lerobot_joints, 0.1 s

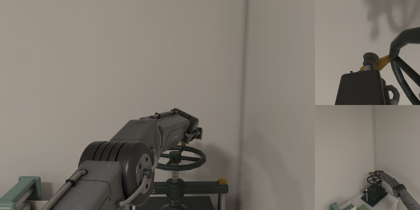R joints 15 67 -6 31 27 17 69, 879 -224 328, 89 -18 -41, -39 13 -91, 40. Torso joints 591. Camera -109 -180 630, 98 6 -20, 6 -100 -1
{"j1.pos": 14.7, "j2.pos": 67.4, "j3.pos": -6.2, "j4.pos": 30.9, "j5.pos": 27.1, "j6.pos": 17.4, "j7.pos": 69.4, "grip.pos": 100, "t1.pos": 590.8}

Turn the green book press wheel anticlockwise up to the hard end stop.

{"j1.pos": 13.9, "j2.pos": 66.9, "j3.pos": -0.7, "j4.pos": 31.9, "j5.pos": 28.3, "j6.pos": 14.7, "j7.pos": 64.5, "grip.pos": 100, "t1.pos": 590.8}
